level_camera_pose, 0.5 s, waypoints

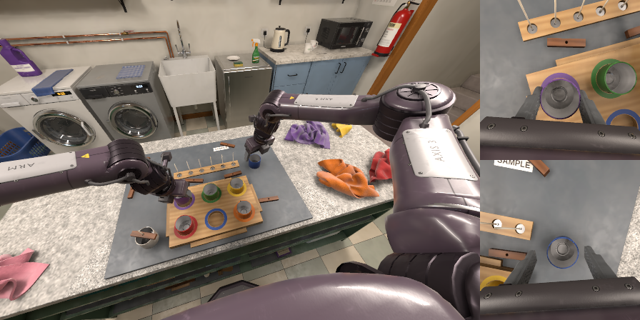R 66 517 509, -14 97 22, 85 0 52, 76. L -216 520 310, 4 94 34, 100 -1 -8, 55. Base. Camera 599, 0 74 68, 100 0 0
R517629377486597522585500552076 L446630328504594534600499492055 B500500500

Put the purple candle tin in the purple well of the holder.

R517630378486597522585500552076 L446631327504594534600499492045
